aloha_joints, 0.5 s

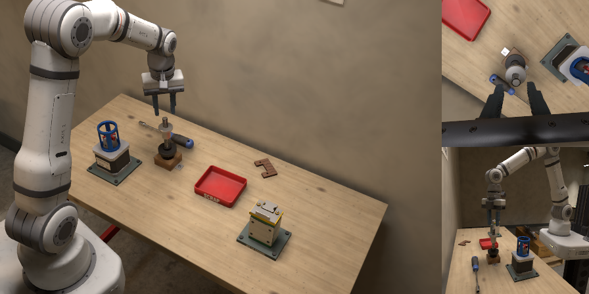R joints -17 21 106 1 54 -39, 533 147 213, -1 1 -100, -83 56 1, 36. Torso joints 514. Base. Camera -126 -651 1012, 55 48 -68, 67 -74 2
[-0.298, 0.358, 1.848, 0.013, 0.940, -0.688, 0.33, 0.514, 0.000, 0.000, 0.000]

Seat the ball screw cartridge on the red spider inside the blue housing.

[-0.304, 0.405, 1.900, -0.001, 0.835, -0.674, 0.33, 0.514, 0.000, 0.000, 0.000]
